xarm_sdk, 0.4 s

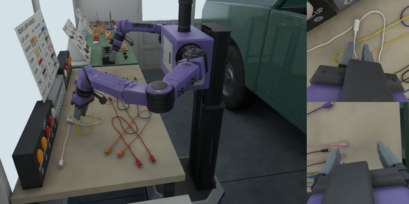R 400 -410 120, 42 0 -91, 0 -100 0, 94. L 566 188 50, 28 -20 -94, -61 -80 0, 26. Base. Camera 423 1214 626, -16 -87 -46, -98 18 0
right.set_servo_cartesian([400.2, -409.9, 120.3, -179.8, -25.0, -0.2])
right.set_gripper_position(850)
left.set_servo_cartesian([566.0, 188.2, 50.3, -179.7, -20.1, -37.4])
left.set_gripper_position(233)
base.move(0.0, 0.0, 0.0)

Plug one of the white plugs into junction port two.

right.set_servo_cartesian([400.1, -409.8, 120.4, -179.8, -25.0, -0.2])
left.set_servo_cartesian([566.0, 188.0, 74.7, -179.7, -20.1, -37.4])
